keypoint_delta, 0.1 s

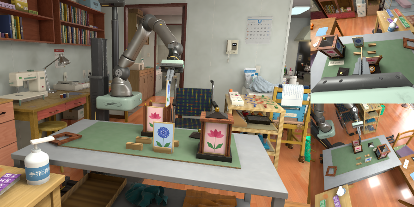R 69 123 1144, -18 67 -72, -97 0 24, 2. Base. Camera 395, 0 20 98, 100 -2 0

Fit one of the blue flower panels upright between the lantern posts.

R499506499496500502505500500 B500500500
